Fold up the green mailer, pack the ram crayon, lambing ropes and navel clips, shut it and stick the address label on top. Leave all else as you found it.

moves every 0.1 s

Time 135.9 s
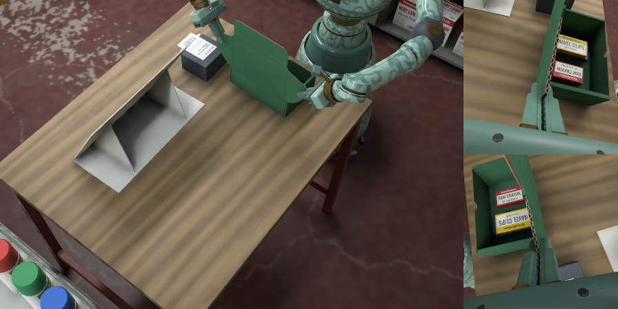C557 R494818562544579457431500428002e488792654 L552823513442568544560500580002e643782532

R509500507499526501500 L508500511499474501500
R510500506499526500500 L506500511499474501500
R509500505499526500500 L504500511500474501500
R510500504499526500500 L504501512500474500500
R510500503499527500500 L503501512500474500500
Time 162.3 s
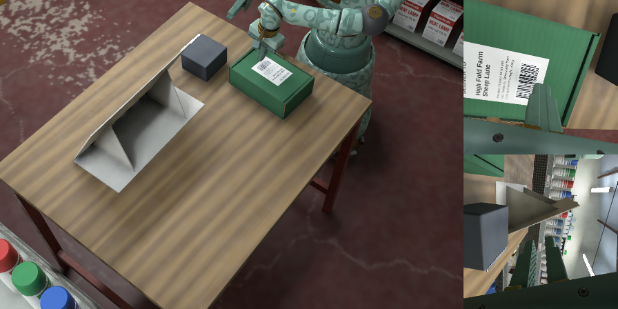C557 R499817590445512417521406473013e484793690 L524837562487599503426488566000e603782549

hold
hold
R500500500500500500540 L509481494500500500540
R501499500500500500540 L520465488500500500540
R501499500500500500532 L532467479500500501540
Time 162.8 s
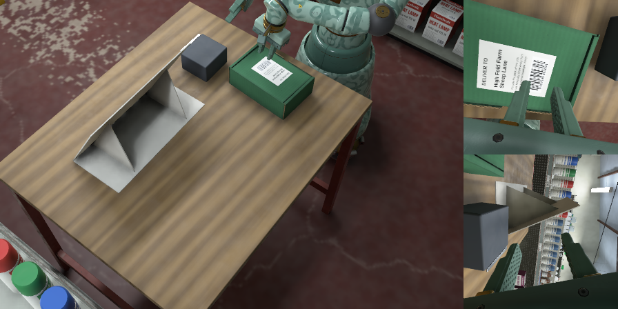C557 R498817590445512417521406473056e484793690 L529828559486599503426488566040e606778545

L541479474500500500532
L545483470
L546483470
L547484470e546495483
L547484470
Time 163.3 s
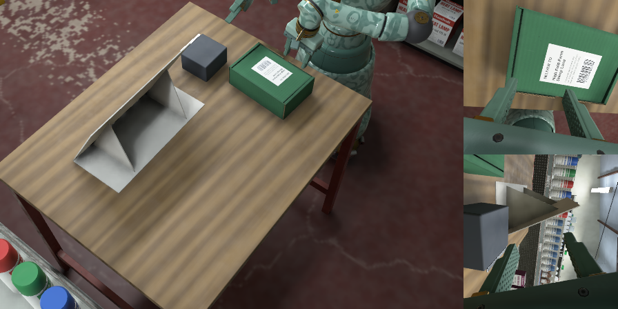C557 R498817590445512417521406473060e484793690 L552819543486599503426488567060e629773533

L547484470
L543485471
L528490482
L511496494
hold
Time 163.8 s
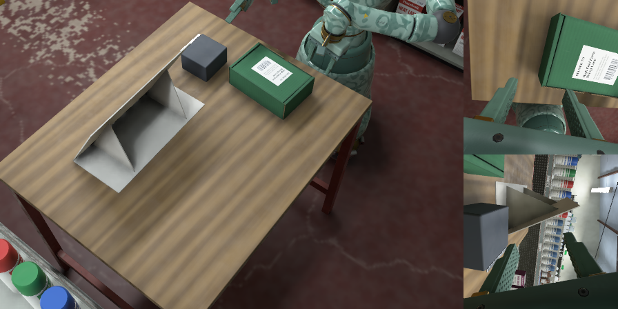C557 R498817590445512417521406473060e484793690 L566814534486599503426488567060e646770529

hold
L501500500
hold
R501499501 L501500500
R501499502
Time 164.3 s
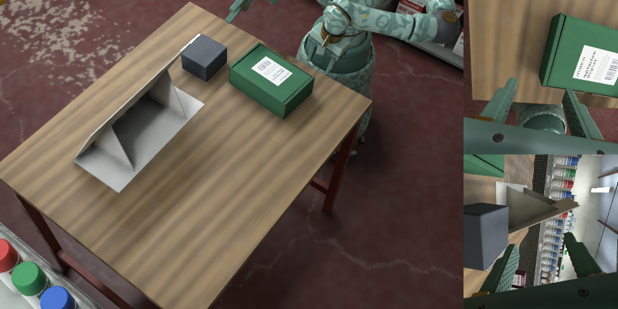C557 R499817590445512417521406473060e484793690 L567814534486599503426488566060e646770529

L501500500
hold
hold
hold
hold
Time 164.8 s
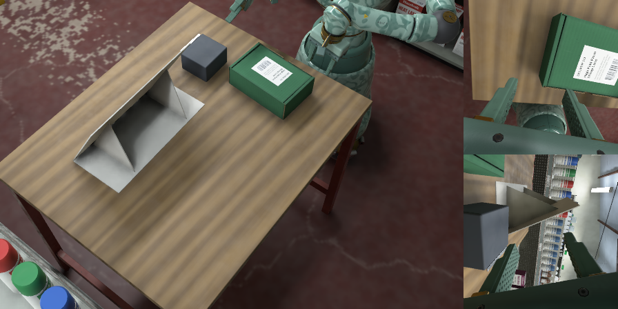C557 R499817591445512417521406473060e484793690 L567814533486599503426488566060e646770529

hold
hold
hold
hold
hold
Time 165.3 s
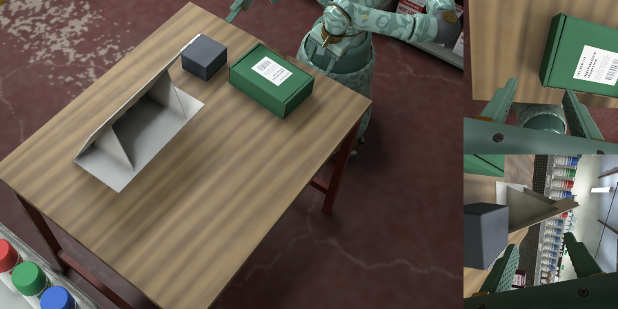C557 R499817591445512417521406473060e484793690 L567814533486599503426488566060e646770529

done
